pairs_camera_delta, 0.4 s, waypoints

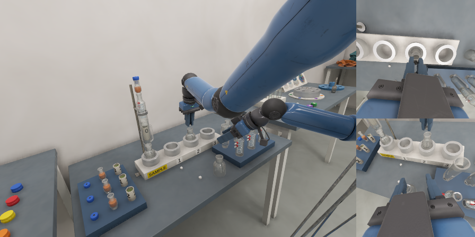R 192 76 724, -58 48 66, 55 -37 75, 53. L 58 23 886, 1 85 52, 89 -25 39, 12. Camera 533, -9 -92 -39

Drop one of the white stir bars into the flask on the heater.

R: position x=+0 y=+0 z=+0 | L: position x=+1 y=+2 z=+4 rotation rx=+0.2 ry=+0.0 rz=+0.0 grip=-4
